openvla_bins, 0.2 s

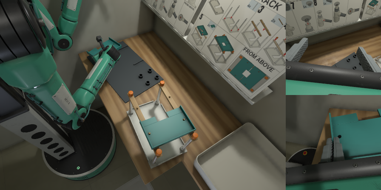R -293 -232 999, -63 -10 77, 65 -62 45, 3. L -85 -519 791, 85 27 46, -1 86 -50, 110. Base. Camera 1610, 6 -55 -83

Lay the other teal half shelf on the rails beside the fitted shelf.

142 133 112 129 112 104 0 128 128 128 128 128 128 255 128 128 128
